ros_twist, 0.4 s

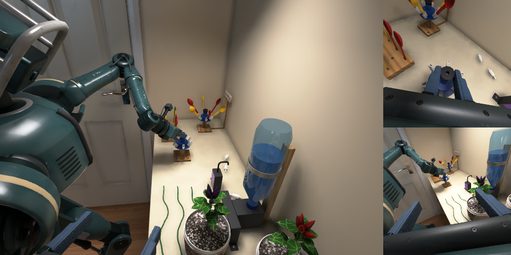R 238 -284 319, 51 83 -24, 85 -52 2, 110. L 496 217 133, 72 32 -61, 41 -91 0, 26. Base. Camera 277 -488 619, 30 80 -52, 94 -33 4

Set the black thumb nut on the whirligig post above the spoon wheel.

right_twist: {linear: {x: 0.000, y: 0.000, z: 0.000}, angular: {x: 0.00, y: 0.00, z: 0.00}}
right_gripper: {position: 0.110}
left_twist: {linear: {x: 0.000, y: 0.001, z: -0.002}, angular: {x: 0.00, y: -0.01, z: 0.00}}
left_gripper: {position: 0.038}
cmd_vel: {linear: {x: 0.000, y: 0.000}, angular: {z: 0.000}}
